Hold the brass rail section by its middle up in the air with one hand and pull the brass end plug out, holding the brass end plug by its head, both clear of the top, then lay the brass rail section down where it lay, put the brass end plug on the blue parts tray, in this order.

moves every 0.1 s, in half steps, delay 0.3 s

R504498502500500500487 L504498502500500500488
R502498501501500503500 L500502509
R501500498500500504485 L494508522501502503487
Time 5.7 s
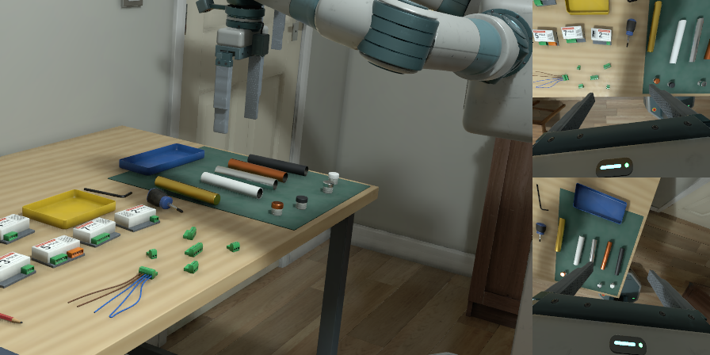C517 R506577746500600500537500593128e563522809 L493594629500600500537500593128e552539569

R501502494500502509500 L481518544502506505500
R500506491500504513487 L470528568505508509488
R502506487502504519500 L461538588506510512500
R500508487503504521487 L456544601507510512488
R500506482502504523500 L454548606507512512500
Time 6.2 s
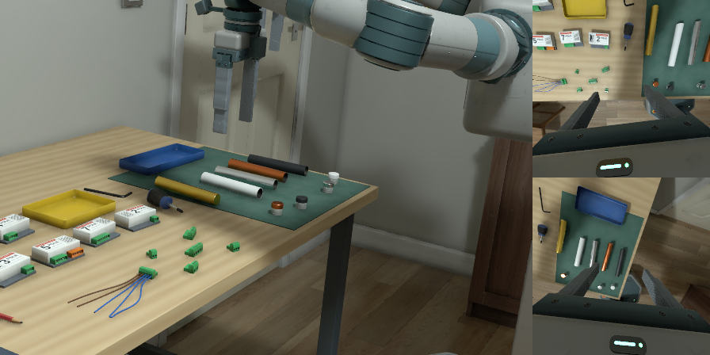C517 R506578745497600500538501593089e563522809 L491596633499600501539500592092e550538570

R498508481502504523487 L453550608507512512487e436484565
R500506482502504523500 L450552609508512515500e437490567
R500506482502504523487 L451554607508512515488e438496570
R500506482502504523500 L453558604508512515500e441508569
R500506482502504523494 L458564597508512515495e448510564
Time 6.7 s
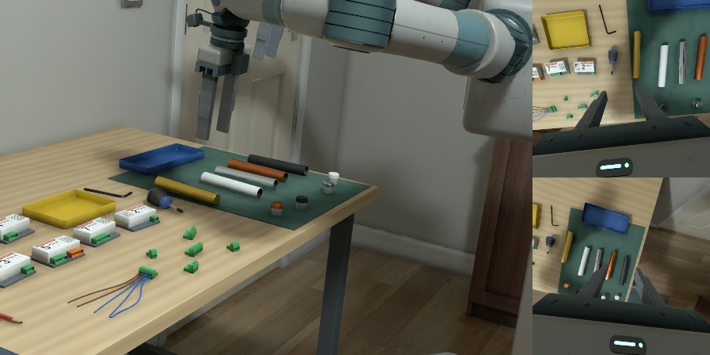C517 R505580742481598503540505591063e564520811 L481606655491599505546499589067e538535581

R500506482502504523500 L463568582509510513500
R501506485503504521500 L473568562507510512500
R500504487502502519500 L484558539506508510500
R501502489500502513500 L493544519
R503500495500502509500 L499528506
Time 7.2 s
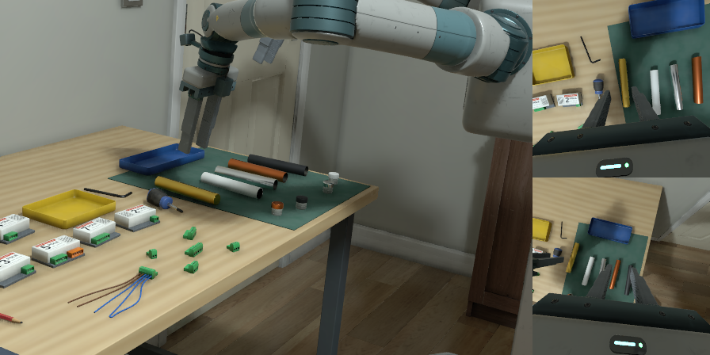C517 R504582738464593506542510590044e564519811 L471621676482598512554500584050e526535595

L501512503501502503500
hold
R502498501
hold
hold
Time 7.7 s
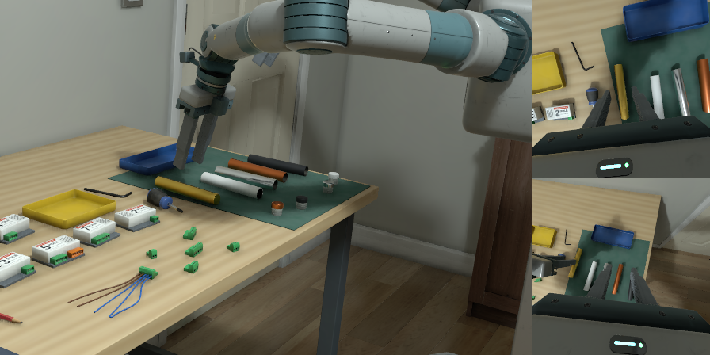C517 R504582736457590507542513590044e564518810 L469629679479597514557500582050e523540598

hold
R504498502
R505496503 L504496502
hold
hold
L504496500
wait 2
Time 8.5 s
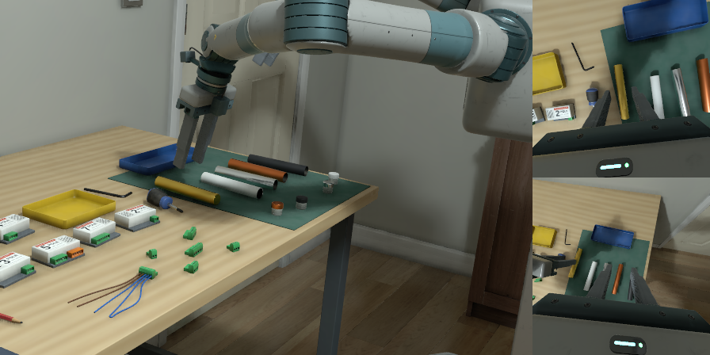C517 R504582736457590507542513590044e564518810 L469629679479597515557500582050e523540598

L502508501500500500497
L501522503500500500495
L501544503
L499558502
L500560500e490522513
L500554500
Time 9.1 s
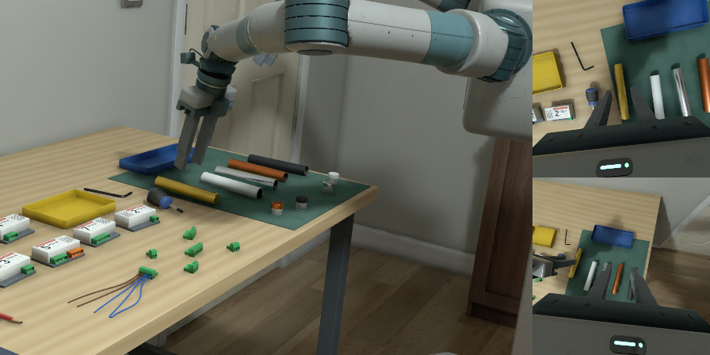C517 R504582736457590507542513590044e564518810 L469629679479597515557500582045e523540598

L502540501
L502530501500500500497
hold
hold
hold
